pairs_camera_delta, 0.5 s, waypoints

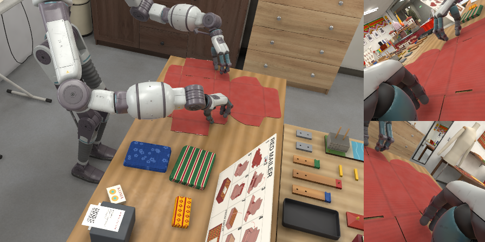R 158 -21 1578, 14 64 76, 80 -52 29, 44, tips 21 25 153, 30 89 155, 6 90 154. L 199 -276 1868, 4 88 47, -43 -41 81, 43, tips 22 -26 153, 30 -90 154, 6 -90 154. Base. Camera 1050, 8 -74 -66

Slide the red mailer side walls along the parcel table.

R: position x=-87 y=-24 z=+20 rotation rx=+0.5 ry=-0.1 rz=+0.1 grip=+1 thumb thumb_x=+2 thumb_y=-1 thumb_z=+0 index index_x=+0 index_y=+0 index_z=+0 middle middle_x=+0 middle_y=+0 middle_z=+0 | L: position x=-60 y=-24 z=+23 rotation rx=-0.1 ry=-0.1 rz=+0.2 grip=+3 thumb thumb_x=+0 thumb_y=+4 thumb_z=+1 middle middle_x=+0 middle_y=+1 middle_z=+0 | base forward=+0 left=+0 turn_left=+0.0
